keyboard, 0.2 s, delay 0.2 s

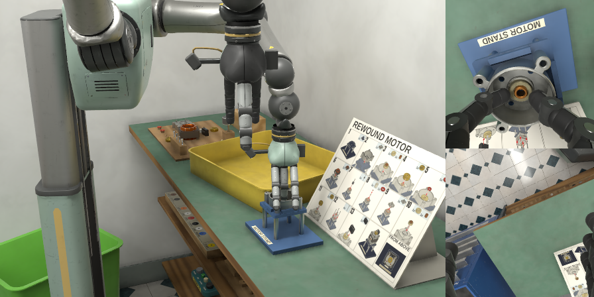R 29 301 988, 0 100 0, 0 0 100, 126, tips 0 -75 145, 23 74 147, 0 74 147, -23 74 147. L 136 609 1407, -1 100 -2, 2 2 100, 18, tips 0 19 145, 23 -99 133, 0 -17 147, -23 -100 132. Base. Camera 1528, -1 32 95, 100 3 0

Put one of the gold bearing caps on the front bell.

L> a1 r16 w12 z19 thumb 0 6 0 index 0 -1 0 middle 0 -6 0 ring 0 -1 -1
